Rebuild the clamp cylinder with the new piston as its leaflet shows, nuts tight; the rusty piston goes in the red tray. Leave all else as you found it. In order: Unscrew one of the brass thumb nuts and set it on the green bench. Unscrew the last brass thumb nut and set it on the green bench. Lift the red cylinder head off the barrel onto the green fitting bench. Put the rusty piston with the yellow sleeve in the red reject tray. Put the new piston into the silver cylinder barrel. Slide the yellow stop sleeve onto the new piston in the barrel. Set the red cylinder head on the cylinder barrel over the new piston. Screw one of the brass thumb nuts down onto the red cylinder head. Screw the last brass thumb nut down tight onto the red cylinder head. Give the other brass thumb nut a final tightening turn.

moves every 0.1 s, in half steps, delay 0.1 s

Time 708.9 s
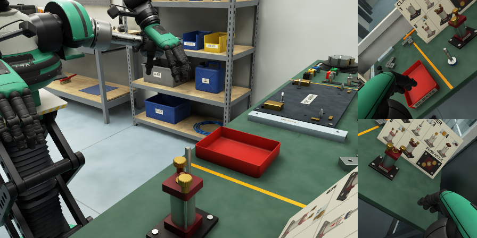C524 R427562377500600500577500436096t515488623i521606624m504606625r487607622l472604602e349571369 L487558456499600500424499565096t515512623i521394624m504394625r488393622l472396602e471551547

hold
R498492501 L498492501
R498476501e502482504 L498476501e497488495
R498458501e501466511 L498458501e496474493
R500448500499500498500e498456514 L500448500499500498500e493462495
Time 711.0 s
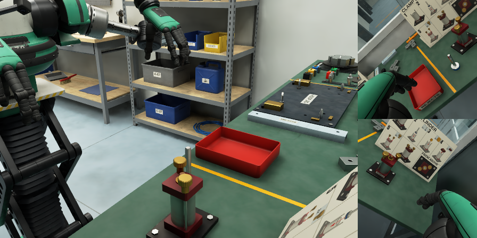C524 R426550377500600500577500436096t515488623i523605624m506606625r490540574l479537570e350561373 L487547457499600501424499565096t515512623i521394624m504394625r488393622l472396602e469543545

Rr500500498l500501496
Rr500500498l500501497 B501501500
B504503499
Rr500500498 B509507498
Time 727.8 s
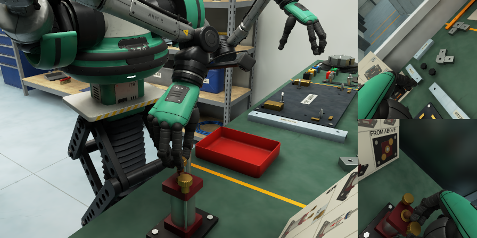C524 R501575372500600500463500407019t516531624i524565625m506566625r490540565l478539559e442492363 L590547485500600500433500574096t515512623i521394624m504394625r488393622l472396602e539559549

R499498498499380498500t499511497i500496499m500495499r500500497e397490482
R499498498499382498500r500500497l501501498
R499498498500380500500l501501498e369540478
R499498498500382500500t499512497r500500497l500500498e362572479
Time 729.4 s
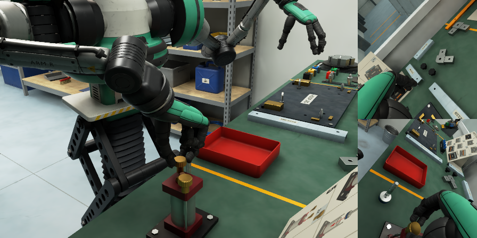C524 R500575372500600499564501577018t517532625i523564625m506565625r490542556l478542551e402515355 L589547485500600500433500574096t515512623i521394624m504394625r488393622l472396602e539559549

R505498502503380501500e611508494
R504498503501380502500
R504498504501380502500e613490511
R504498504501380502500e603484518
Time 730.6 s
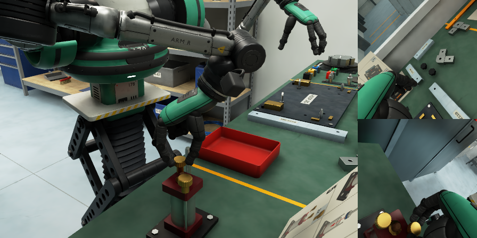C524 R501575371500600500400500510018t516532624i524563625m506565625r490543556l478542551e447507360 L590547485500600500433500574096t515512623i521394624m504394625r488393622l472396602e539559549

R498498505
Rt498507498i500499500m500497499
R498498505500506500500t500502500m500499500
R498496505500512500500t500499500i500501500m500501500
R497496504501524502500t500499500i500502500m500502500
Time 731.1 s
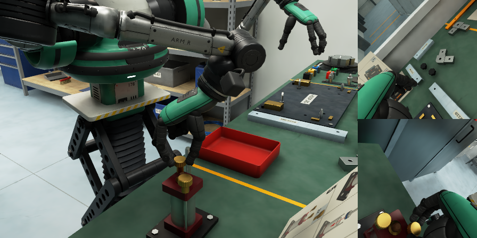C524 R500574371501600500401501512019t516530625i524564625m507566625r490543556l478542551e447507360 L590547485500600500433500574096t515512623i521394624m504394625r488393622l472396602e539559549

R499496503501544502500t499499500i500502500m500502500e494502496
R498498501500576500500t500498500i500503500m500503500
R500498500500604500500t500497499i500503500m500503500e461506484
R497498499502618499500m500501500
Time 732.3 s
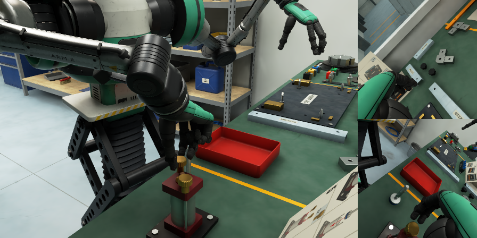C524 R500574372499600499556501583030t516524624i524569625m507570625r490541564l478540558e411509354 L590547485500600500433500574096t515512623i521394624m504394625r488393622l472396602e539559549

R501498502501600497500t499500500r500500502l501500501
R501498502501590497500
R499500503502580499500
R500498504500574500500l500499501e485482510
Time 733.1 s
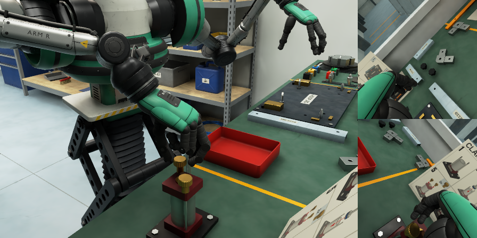C524 R500574372499600501597501477031t515524624i524569625m507570625r490541566l479539560e395504359 L590547485500600500433500574096t515512623i521394624m504394625r488393622l472396602e539559549

R502498499500608500500
R503500501498616501500
R503500501498620501500e625476491
R503500501499620503500e634470505
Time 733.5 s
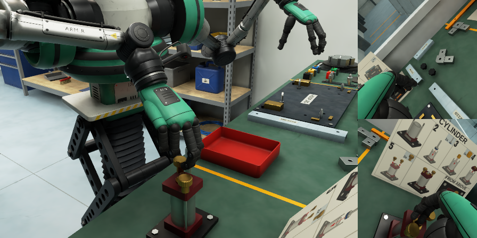C524 R500574372501600501556500417031t515524624i524569625m507570625r490541566l479539560e408506355 L589547485500600500433500574096t515512623i521394624m504394625r488393622l472396602e539559549

R500500500499620503500
R499500503500620504500e617490520
R499502503502620504500e606470532
R499502503502620504500e594448545
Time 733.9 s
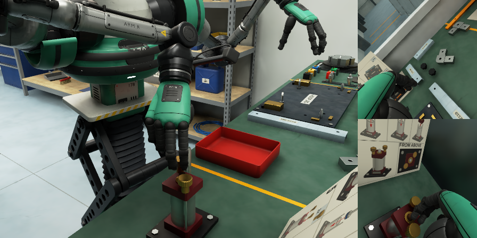C524 R501574372501600500477501403031t515524624i524569625m507570625r490541566l479539560e432503356 L590547485500600500433500574096t515512623i521394624m504394625r488393622l472396602e539559549

R499502503502618504500e579454546
R500500504501586502500e549474531
R501498502501542502500
hold
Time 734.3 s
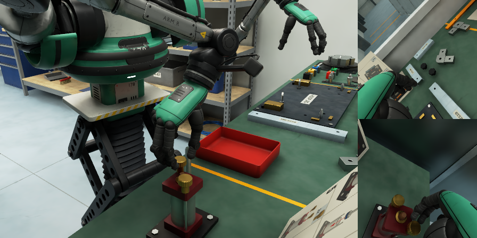C524 R501575372501600499421500439031t515524624i524569625m507570625r490541566l479539560e446495364 L590547485500600500433500574096t515512623i521394624m504394625r488393622l472396602e539559549

R498500501501502502500
R498500501
hold
hold
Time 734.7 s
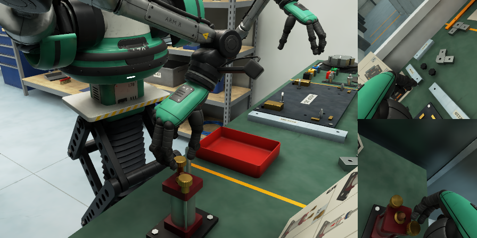C524 R500575372500600500419500441031t515524624i524569625m507570625r490541566l479539560e447495364 L590547485500600500433500574096t515512623i521394624m504394625r488393622l472396602e539559549

hold
hold
R497500499
hold
hold
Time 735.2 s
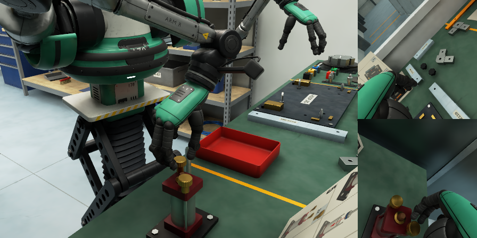C524 R500575372500600500419500441031t515524624i524569625m507570625r490541566l479539560e447495364 L590547485500600500433500574096t515512623i521394624m504394625r488393622l472396602e539559549

hold
Rt500504500i499496500m500496500
R500500500500498500500t500505500i499495500m500495500
Rt500505500i500495500m500495500
Rt500505500i500495500m500495500
R500498500500498500500t500504500i500501500m500495500
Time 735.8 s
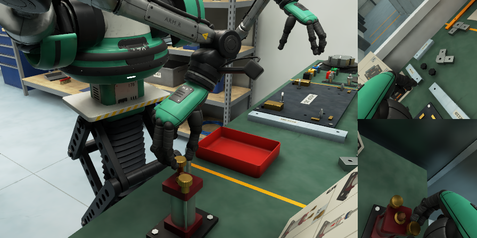C524 R500575372500600500420500440022t515529624i524565625m507566625r490541566l479539560e447495364 L590547485500600500433500574096t515512623i521394624m504394625r488393622l472396602e539559549

R500498500500494500500t500502499i500499499m500499499
R501500502500484500500t501506498i499496499m500498499r500500499l500500499
R500500500500470500500t501508498i499494499m499497498r500500497l501500497
R500498500500436500500i499495499e476482496
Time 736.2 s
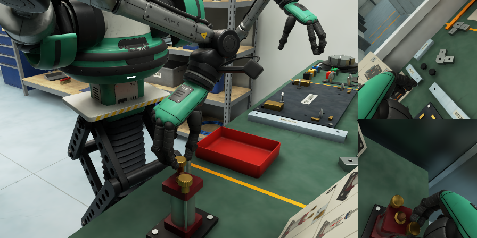C524 R500575372500600500423500436020t515530624i524565625m507564625r490541566l478539560e447495364 L590547485500600500433500574096t515512623i521394624m504394625r488393622l472396602e539559549

R502498499499404498500t500507498m500496498r500500497l501501497
R500498500499386498500t500508498i500495499r500500497l501501497e433474487
R500498500499382498500t500509498m500496499
R502498499500380500500t501510497i499494498m500495498r500500497l500500498e399490481
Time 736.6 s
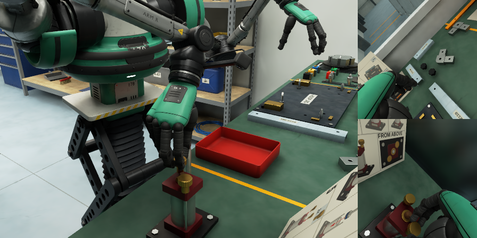C524 R500575372500600500471500404018t515530624i524564625m506564625r490540562l479540555e438491362 L590547485500600500433500574096t515512623i521394624m504394625r488393622l472396602e539559549

R502498499500380500500l500500498
R502498499499380498500t501511497r500501497l500500498e367546475
R499498498499382498500i499496499m500496499l500501498e361574478
R499498498499388498500
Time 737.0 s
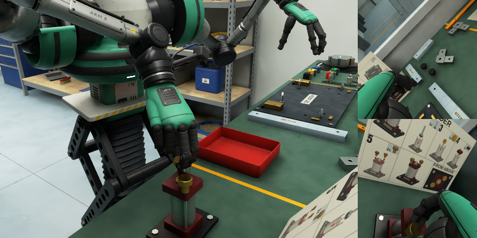C524 R500575372499600501551501414018t514530624i523562625m506563625r490541558l479540553e416493358 L590547485500600500433500574096t515512623i521394624m504394625r488393622l472396602e539559549

R501498497499396498500r500501499l500501499
R502498499499404498500
R501498497499414498500
R503498496500422500500t500511497r499501499l500501499
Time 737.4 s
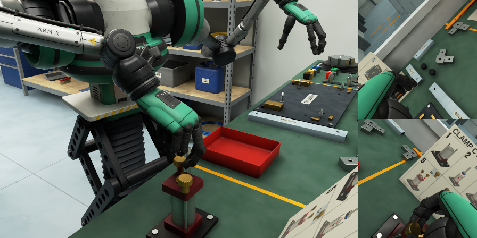C524 R500575372499600500596501471018t515530624i523563625m506563625r490542557l478541551e397503358 L589547485500600500433500574096t515512623i521394624m504394625r488393622l472396602e539559549

R503498496500424500500e497530495
R503498496502420499500e505550488
R503498496502418499500e517556485
R503498496503408501500t497511497
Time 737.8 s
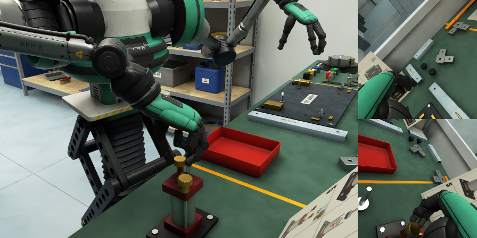C524 R500575372500600499597501525018t516530624i523563625m506563625r490543556l478542551e395509357 L589547485500600500433500574096t515512623i521394624m504394625r488393622l472396602e539559549

R504498498501394502500
R504498498501382502500
R503498501503380501500
R503498501503378501500e611508494
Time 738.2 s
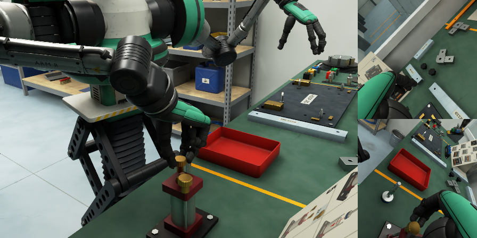C524 R500575371500600498557501582018t517531624i524565626m506564625r490543556l478542551e406515354 L589547485500600500433500574096t515512623i521394624m504394625r488393622l472396602e540560549

R503498501501378502500t496509497i499493498
R504498503501378502500e613490511
R502500504499380503500
R503498501499380503500e596486522
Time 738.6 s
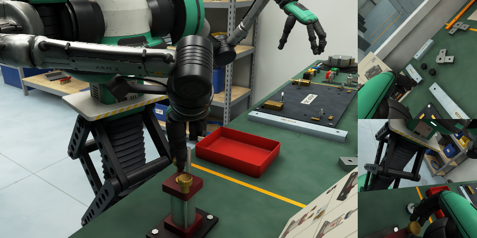C524 R500575371502600500478501598018t514532624i524564625m506565625r490543556l478542550e427516354 L590547485500600500433500574096t515512623i521394624m504394625r488393622l472396602e539559549

R502498504499378503500e581482524
R502498504497378504500e572468527
R502498504497378504500t500508498m500493498e555448529
R501498502497408504500
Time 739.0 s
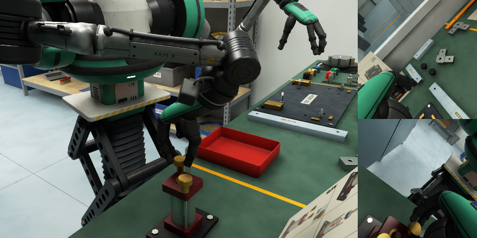C524 R500575371502600500413501549018t513531624i524563625m506565625r490543556l478542550e442513358 L590547485500600500433500574096t515512623i521394624m504394625r488393622l472396602e539559549

R499498503499452503500e519474511
Rt501510498
hold
hold
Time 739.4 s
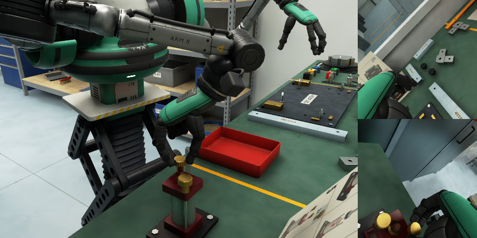C524 R500574371501600500400501509018t513530624i524563625m506564625r490543556l478542550e447507360 L590547485500600500433500574096t515512623i521394624m504394625r488393622l472396602e539559549

R501498502498504501500t501507498i500497499m500497498
R500498500498510501500t500502500i500499500m500499500
R500496500500522500500t500499500i500501500m500501500
R500496500500538500500t500498500m500501500
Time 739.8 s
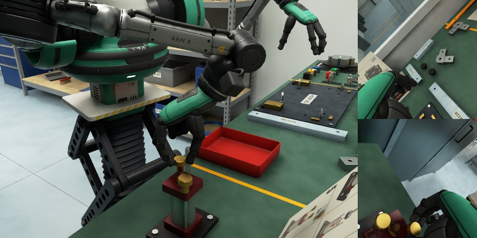C524 R500574371500600500401500512019t514530625i524563625m506564625r490543556l478542550e447507360 L590547485500600500433500574096t515512623i521394624m504394625r488393622l472396602e539559549

R500498500500570500500t500498500i499502500m500501500e482506491
R500498500502598499500t500497500i500502500m500502500
R499498498502614499500t500495500i500505500m500504500r500499502l500499501e449510479
R497500499503618501500t501496500i500505500r500499504l500499503
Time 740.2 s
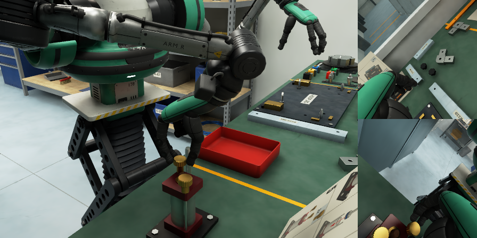C524 R501574371500600499416501554024t513528625i524566626m506567626r490543556l478542550e443508359 L590547485500600500433500574096t515512623i521394624m504394625r488393622l472396602e539559549

R497498499502620499500i500503500l501498506e420500478
R500498500502620499500t501499500r500499506l500499504
R500496500502620499500t501500500i500499500l500500502e397494487
R498500501502620499500r500499505l500500502
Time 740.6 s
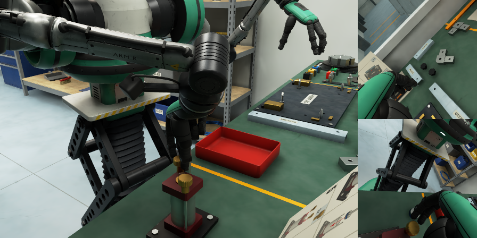C524 R501574371500600499482501598031t514524625i524570625m506570626r490541561l478540556e428509355 L590547485500600500433500574096t515512623i521394624m504394625r488393622l472396602e539559549

R498498501501620497500r500500502e388488504
R498500501501616497500r500500502
R498498501502608499500l501500501
R501496502501600497500l501500501e431476519
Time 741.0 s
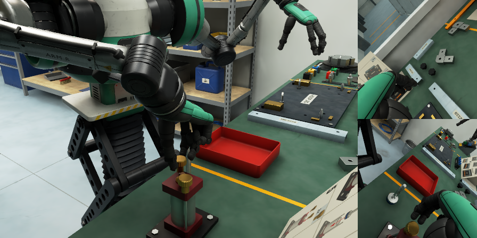C524 R500574371499600500560501580031t515524625i524570625m506570626r490540565l478540557e408507355 L589547485500600500433500574096t515512623i521394624m504394625r488393622l472396602e539560549

R499498503499592498500
R499498503499584498500l500500501
R499500503500576500500e484474513
R499500503500574500500l500499501e487496504
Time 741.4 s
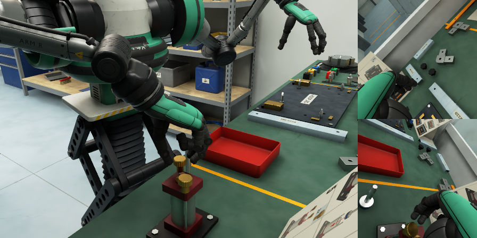C524 R500574371500600500596501526031t515524625i524569625m506570626r490540566l479540559e397502358 L590547485500600500433500574096t515512623i521394624m504394625r488393622l472396602e539559549

R499500503500578500500e496524496
R500500500500582500500e505534488
R502500499500590500500e530532483
R502500499500602500500
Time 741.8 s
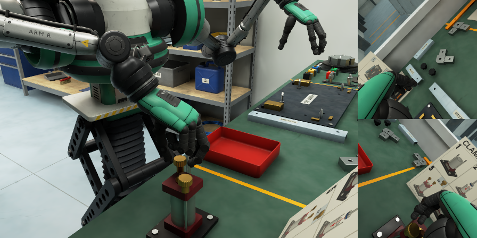C524 R500574372500600500596501473031t515524625i524569625m506570626r490540566l478539559e396504358 L590547485500600500433500574096t515512623i521394624m504394625r488393622l472396602e539559549

R503500501500614500500
R503498501498618501500
R501500502499620503500e631476499
R499500503499620503500e631474511
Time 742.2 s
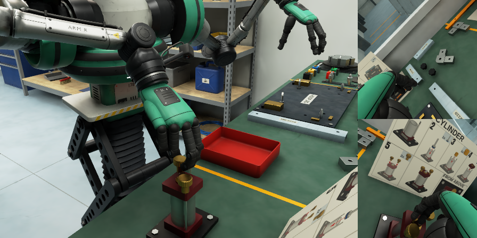C524 R500574372501600501553500415031t515524625i524569625m506570626r490540566l478539559e412505355 L590547485500600500433500574096t515512623i521394624m504394625r488393622l472396602e539559549

R499500503500620504500e621484518
R499502503502620504500e606486525
R499504503502620504500e595464538
R499502503502620504500e581448547
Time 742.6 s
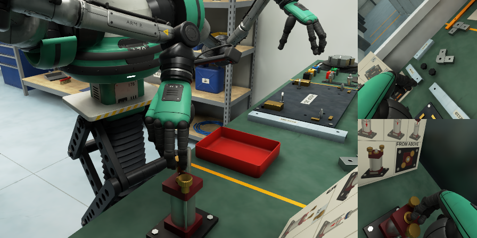C524 R501574372501600500473501404031t515524625i524569625m506570626r490540566l478539559e435501358 L590547485500600500433500574096t515512623i521394624m504394625r488393622l472396602e539559549

R499500503502598504500e561458541
R499498503501556502500
hold
hold
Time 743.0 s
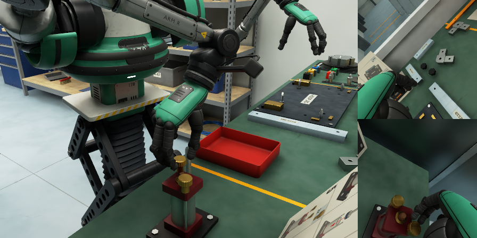C524 R501574372501600499420500440031t515524625i524569625m506570626r490540566l478539559e447494365 L590547485500600500433500574096t515512623i521394624m504394625r488393622l472396602e539559549

R498500501501500502500
hold
Rt500503500i500497500m500497500
Rt500506500i500495500m500494500
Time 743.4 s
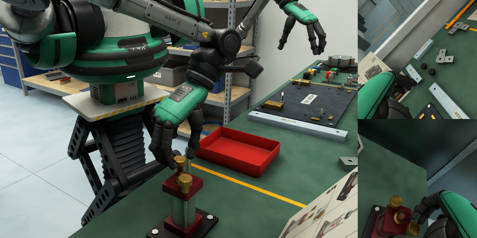C524 R500574372500600500419500441031t515524625i524569625m506570626r490540566l478539560e447494365 L589547485500600500433500574096t515512623i521394624m504394625r488393622l472396602e539559549

R500500500500498500500t500506500i500495500
Rt500506500i500494500m500494500
Rt500505500i500499500m500499500
R500498500500498500500t500502499i500498499m500498499
